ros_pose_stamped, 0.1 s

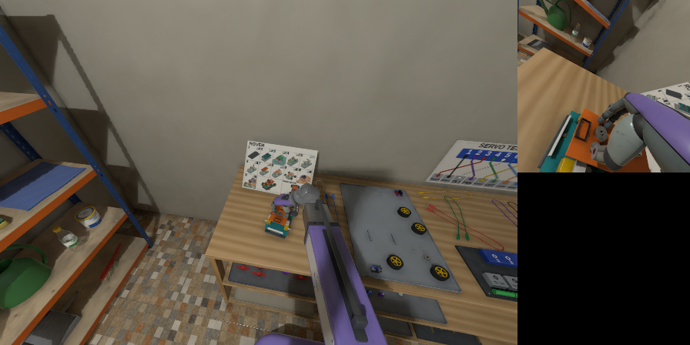R 630 180 914, 1 0 -100, 42 91 0, 33, tips 15 24 122, 24 72 123, 7 71 123, -9 31 78, -18 32 70. Base. Camera 39 186 1680, 75 13 -65, 17 -99 0
pose: {position: {x: 0.6298, y: 0.1804, z: 0.9143}, orientation: {x: 0.214, y: 0.977, z: 0.000, w: 0.004}}
gripper: {position: 0.0330}
thumb: {thumb_x: 0.0150, thumb_y: 0.0235, thumb_z: 0.1218}
index: {index_x: 0.0238, index_y: 0.0715, index_z: 0.1228}
middle: {middle_x: 0.0066, middle_y: 0.0715, middle_z: 0.1229}
ring: {ring_x: -0.0091, ring_y: 0.0313, ring_z: 0.0785}
little: {little_x: -0.0183, little_y: 0.0321, little_z: 0.0702}
base: {forward: 0.0000, left: 0.0000, turn_left: 0.000}

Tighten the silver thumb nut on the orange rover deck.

pose: {position: {x: 0.6306, y: 0.1792, z: 0.9164}, orientation: {x: 0.067, y: 0.998, z: -0.002, w: -0.001}}
gripper: {position: 0.0329}
thumb: {thumb_x: 0.0152, thumb_y: 0.0232, thumb_z: 0.1217}
index: {index_x: 0.0237, index_y: 0.0722, index_z: 0.1229}
middle: {middle_x: 0.0066, middle_y: 0.0714, middle_z: 0.1230}
ring: {ring_x: -0.0092, ring_y: 0.0312, ring_z: 0.0778}
little: {little_x: -0.0175, little_y: 0.0328, little_z: 0.0702}
base: {forward: -0.0002, left: 0.0002, turn_left: 0.000}
